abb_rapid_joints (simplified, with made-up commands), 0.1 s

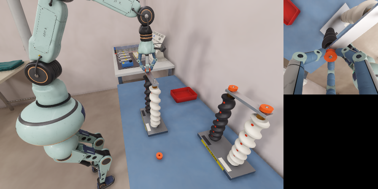R joints 26 18 92 4 63 156, 445 -215 338, -1 0 -100, -100 6 1, 25, tips 0 -21 146, 18 10 147, -17 11 146. Torso joints 269. Base. Camera 78 -774 619, 41 72 -56, 84 -53 -7
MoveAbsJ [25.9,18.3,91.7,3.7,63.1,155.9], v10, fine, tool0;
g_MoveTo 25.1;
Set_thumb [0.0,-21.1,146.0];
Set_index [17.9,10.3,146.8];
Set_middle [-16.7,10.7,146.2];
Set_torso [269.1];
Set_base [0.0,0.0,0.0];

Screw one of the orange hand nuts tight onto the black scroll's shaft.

MoveAbsJ [25.9,18.4,91.5,3.8,63.1,161.4], v10, fine, tool0;
g_MoveTo 10.6;
Set_thumb [0.0,-12.6,142.5];
Set_index [6.9,3.0,141.5];
Set_middle [-7.9,1.9,140.5];
Set_base [0.0,-0.2,0.0];
